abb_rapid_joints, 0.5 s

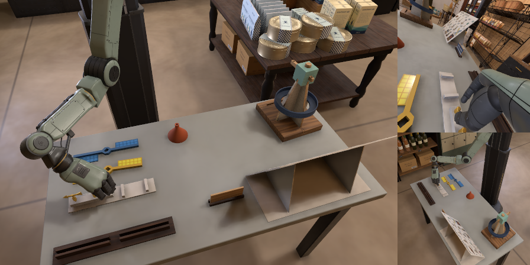R joints 51 24 67 40 -95 -85, 497 -303 59, -2 12 -99, 79 62 5, 13, tips 19 34 149, 20 79 150, 8 53 90, -13 48 80. Torso joints 714. Camera 1079 -274 876, -58 35 -74, 51 86 0
MoveAbsJ [51.2,23.7,66.9,40.3,-95.0,-85.3], vmax, fine, tool0;
g_MoveTo 12.9;
Set_thumb [19.2,33.6,149.1];
Set_index [20.4,78.6,150.4];
Set_middle [8.0,52.6,90.0];
Set_ring [-13.3,48.5,79.8];
Set_torso [714.4];

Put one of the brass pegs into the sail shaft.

MoveAbsJ [51.1,23.9,64.3,40.2,-93.0,-86.9], vmax, fine, tool0;
g_MoveTo 12.8;
Set_thumb [18.9,33.5,148.7];
Set_index [20.1,79.1,150.5];
Set_middle [7.9,52.4,89.9];
Set_ring [-13.3,48.4,79.8];
